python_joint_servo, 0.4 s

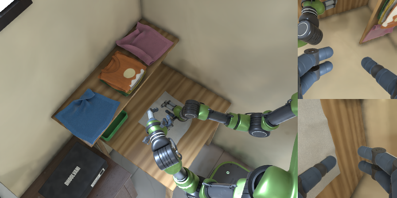R joints -24 10 94 -4 -88 30, 639 -42 945, 83 -4 -55, 54 -14 83, 30, tips 0 -25 146, 12 23 147, -12 23 146. L joints 13 23 136 -134 85 25, 549 133 1313, 32 -73 -61, 88 0 47, 40, tips 0 29 146, 12 -28 146, -12 -28 147. Torso joints 697. Base. Camera 260 544 2493, 29 -34 -90, -81 -58 -4
right.servo_j([-0.412, 0.181, 1.646, -0.067, -1.528, 0.531])
right.gripper.move(0.030)
right.move_thumb(0.000, -0.025, 0.146)
right.move_index(0.012, 0.023, 0.147)
right.move_middle(-0.012, 0.023, 0.146)
left.servo_j([0.218, 0.404, 2.373, -2.334, 1.481, 0.445])
left.gripper.move(0.040)
left.move_thumb(0.000, 0.029, 0.146)
left.move_index(0.012, -0.028, 0.146)
left.move_middle(-0.012, -0.028, 0.147)
torso.move(0.697)
base.move(0.000, 0.000, 0.000)

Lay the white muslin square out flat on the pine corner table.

right.servo_j([-0.375, 0.187, 1.630, 0.005, -1.523, 0.678])
left.move_index(0.012, -0.028, 0.147)
